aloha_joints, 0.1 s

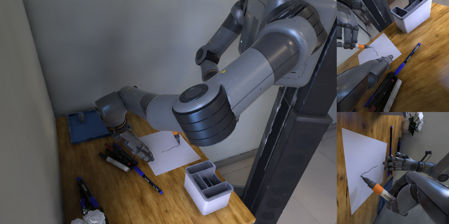R joints 31 18 -102 105 -37 -103 36, 347 32 96, 63 -59 -50, 67 74 -3, 12, tips 17 31 123, 25 59 125, 6 60 124, -14 43 56. L joints 48 57 -73 100 83 -70 -95, 490 216 32, 31 21 -93, 76 54 37, 28, tips 58 -103 74, 33 -143 96, 6 -153 101, -22 -144 97. Torso joints 696. Base. Camera 306 766 625, 6 -83 -56, -99 -11 5
[0.843, 0.989, -1.282, 1.738, 1.453, -1.223, -1.667, 0.29, 0.058, -0.103, 0.074, 0.033, -0.143, 0.096, 0.006, -0.153, 0.101, -0.022, -0.144, 0.097, 0.539, 0.316, -1.776, 1.836, -0.639, -1.794, 0.620, 0.13, 0.017, 0.031, 0.123, 0.025, 0.059, 0.125, 0.006, 0.060, 0.124, -0.014, 0.043, 0.056, 0.696, 0.000, 0.000, 0.000]

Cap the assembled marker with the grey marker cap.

[0.843, 0.991, -1.290, 1.747, 1.426, -1.218, -1.647, 0.26, 0.058, -0.104, 0.074, 0.033, -0.142, 0.096, 0.006, -0.147, 0.108, -0.022, -0.144, 0.097, 0.543, 0.323, -1.766, 1.869, -0.638, -1.809, 0.597, 0.00, 0.019, 0.047, 0.118, 0.024, 0.049, 0.121, 0.006, 0.055, 0.122, -0.013, 0.043, 0.056, 0.696, 0.000, 0.000, 0.000]
